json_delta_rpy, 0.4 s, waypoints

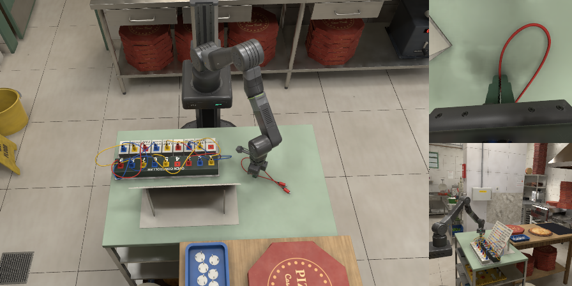R 584 212 14, 0 0 -100, -91 42 0, 3. Base. Camera 1490 17 1536, -58 1 -81, 3 100 -1

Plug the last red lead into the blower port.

{"arm": {"rotation": {"roll": 0.0, "pitch": -0.1, "yaw": 0.0}, "grip": 0.22}, "base": {"forward": 0.0, "left": -0.1, "turn_left": 0.0}}
